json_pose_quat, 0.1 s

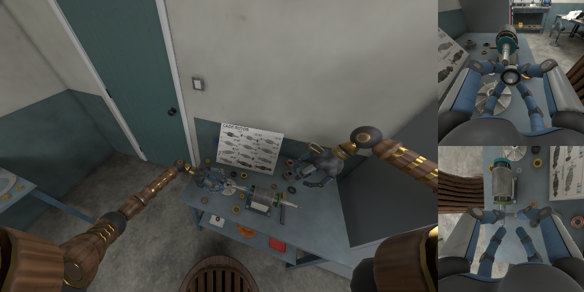R 495 -401 286, 0 42 -91, 40 -83 -39, 41, tips 0 -31 179, 31 0 179, 0 30 179, -30 0 179. L 545 -23 111, -34 -91 -23, -72 9 69, 45, tips 0 32 178, 33 0 178, 0 -32 178, -31 0 177. Base. Head 0 46. Camera 116 -2 895, 69 0 -72, 0 -100 0
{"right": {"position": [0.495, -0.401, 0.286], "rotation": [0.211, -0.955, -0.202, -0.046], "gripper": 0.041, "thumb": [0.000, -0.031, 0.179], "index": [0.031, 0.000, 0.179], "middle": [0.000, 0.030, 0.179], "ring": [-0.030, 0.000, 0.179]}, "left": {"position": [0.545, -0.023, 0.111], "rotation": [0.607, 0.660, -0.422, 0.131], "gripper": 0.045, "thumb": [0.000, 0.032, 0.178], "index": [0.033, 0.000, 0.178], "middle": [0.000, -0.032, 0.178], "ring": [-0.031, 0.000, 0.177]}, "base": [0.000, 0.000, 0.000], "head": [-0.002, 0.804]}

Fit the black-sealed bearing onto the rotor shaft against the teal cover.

{"right": {"gripper": 0.042, "thumb": [0.000, -0.030, 0.179], "middle": [0.000, 0.031, 0.179], "ring": [-0.031, 0.000, 0.179]}, "left": {"position": [0.554, -0.030, 0.114], "rotation": [0.664, 0.619, -0.393, 0.144], "gripper": 0.030, "thumb": [0.000, 0.018, 0.171], "index": [0.011, 0.000, 0.168], "middle": [0.002, -0.011, 0.168], "ring": [-0.010, 0.000, 0.167]}, "head": [-0.004, 0.807]}
